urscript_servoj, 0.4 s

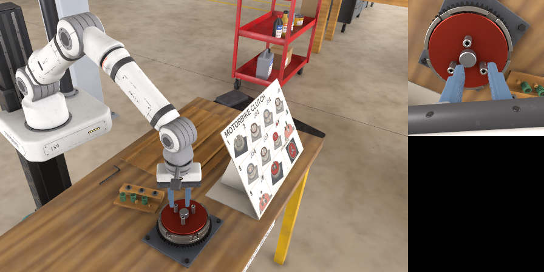R joints -4 48 73 0 59 47, 718 53 116, -1 1 -100, -68 -74 0, 31. Torso joints 491. Base. Camera 1215 -395 803, -56 60 -57, 72 69 3
servoj([-0.0782, 0.8433, 1.2719, 0.0082, 1.0307, 0.8156])
rq_move(183)
set_torso([0.491])
set_base([0.000, 0.000, 0.0000])

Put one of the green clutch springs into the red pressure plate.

servoj([-0.0849, 0.6154, 1.6826, 0.0061, 0.8517, 0.1868])
rq_move(195)
